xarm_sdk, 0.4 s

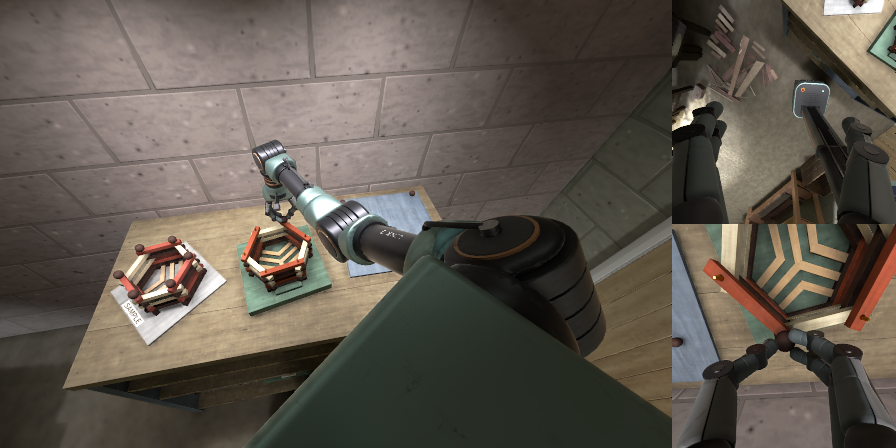R 635 -337 1037, 0 0 -100, 59 81 0, 12, tips 0 -15 145, 12 13 146, -12 14 145. L 380 353 1441, 0 0 -100, 0 -100 0, 126, tips 0 75 145, 12 -74 147, -12 -74 147. Base. Head -45 50. Camera 108 -54 1683, 45 -45 -77, -71 -71 0
right.set_servo_cartesian([634.7, -337.1, 1036.5, -179.9, 0.1, 144.0])
right.set_gripper_position(78)
right.move_thumb(0.0, -15.2, 144.5)
right.move_index(11.5, 13.3, 145.9)
right.move_middle(-11.5, 13.8, 145.4)
left.set_servo_cartesian([379.8, 352.9, 1440.9, 179.9, 0.1, 0.0])
left.set_gripper_position(850)
left.move_thumb(0.0, 75.1, 145.4)
left.move_index(11.5, -74.1, 146.5)
left.move_middle(-11.5, -74.1, 146.5)
base.move(0.0, 0.0, 0.0)
head.move(-44.9, 50.1)

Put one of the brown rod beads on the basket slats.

right.set_servo_cartesian([634.7, -336.6, 1034.4, -180.0, 0.1, 144.0])
right.set_gripper_position(71)
right.move_thumb(0.0, -13.7, 144.6)
right.move_index(11.5, 11.8, 145.2)
right.move_middle(-11.5, 13.8, 146.4)
left.set_servo_cartesian([379.9, 352.8, 1440.9, 179.9, 0.1, 0.0])
base.move(0.2, 0.1, 0.0)
head.move(-44.8, 50.0)
